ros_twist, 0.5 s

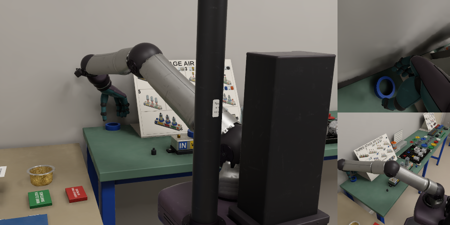R 739 111 53, 0 0 -100, 50 -86 0, 68, tips 15 6 124, 21 88 125, 4 88 125, -13 89 122, -27 90 109. Base. Camera -645 506 409, 88 -41 -23, -41 -91 2

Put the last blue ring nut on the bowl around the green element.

twist: {linear: {x: -0.001, y: 0.001, z: -0.056}, angular: {x: 0.00, y: 0.00, z: 0.00}}
gripper: {position: 0.063}
thumb: {thumb_x: 0.002, thumb_y: 0.008, thumb_z: 0.000}
index: {index_x: 0.000, index_y: -0.007, index_z: 0.000}
middle: {middle_x: 0.000, middle_y: -0.002, middle_z: 0.000}
ring: {ring_x: 0.000, ring_y: -0.003, ring_z: 0.000}
little: {little_x: 0.000, little_y: -0.005, little_z: 0.000}
cmd_vel: {linear: {x: 0.000, y: 0.000}, angular: {z: 0.000}}
